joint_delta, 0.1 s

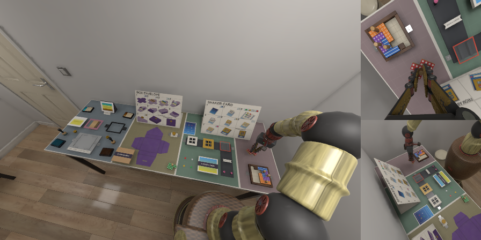R joints 29 12 42 88 1 36 -3, 511 -260 105, 2 0 -100, 44 90 1, 11. Torso joints 300. Base. Camera 54 202 926, 61 11 -79, 18 -98 0

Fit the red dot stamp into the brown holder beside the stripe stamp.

R545451520560492474646489 B500500500
